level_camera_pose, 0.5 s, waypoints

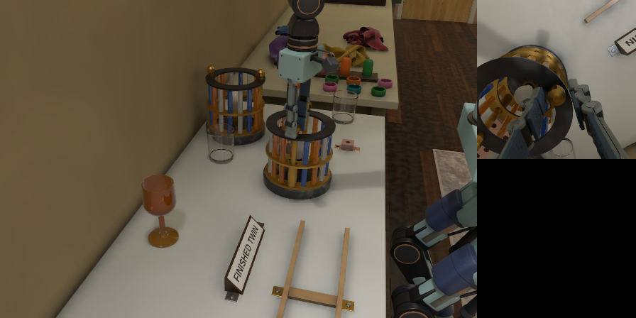R 133 470 952, 0 100 0, -57 0 -82, 34. Base. Camera 669, 0 51 86, 100 0 0
R533618488500600500443500418034 B500500500

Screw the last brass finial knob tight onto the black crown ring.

R533618488500600500550500413034
